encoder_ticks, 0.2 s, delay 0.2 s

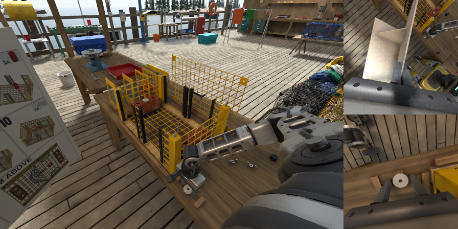R joints 36 65 -81 104 -125 59 -42, 311 -318 739, 0 0 -100, 100 -1 0, 50. L joints 116 43 -65 105 -62 104 18, 362 128 1300, 19 -29 -94, -83 -56 0, 3. Torso joints 468. Base. Head -40 36. Camera 107 -56 1357, 62 -52 -59, -64 -77 0
2461,2788,1128,3236,629,2714,1571,50,3369,2540,1305,3241,1340,3232,2250,3,468,0,0,2048,1593,2458

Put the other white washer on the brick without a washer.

2460,2787,1128,3235,629,2714,1571,47,3370,2539,1305,3241,1340,3234,2250,0,468,0,0,2048,1593,2457
